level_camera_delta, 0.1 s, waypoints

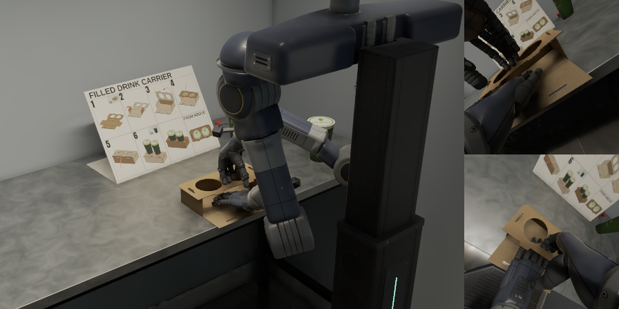R 5 789 1508, 17 96 -23, -59 29 76, 78, tips 15 -1 125, 21 92 125, 4 93 125, -12 95 122, -27 94 107. L 28 910 1494, -10 98 19, 59 21 -78, 30, tips 56 -104 74, 27 -143 97, 4 -154 102, -17 -144 96, -40 -123 86. Base. Camera 1727, 0 42 91, 100 1 0

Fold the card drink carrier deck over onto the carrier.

R502506500499500499504t500500500i500505500m500504501r500500500l499502499 L502502498500499500489t500500500i500500500m500523519r500500502l500500499 B500500500
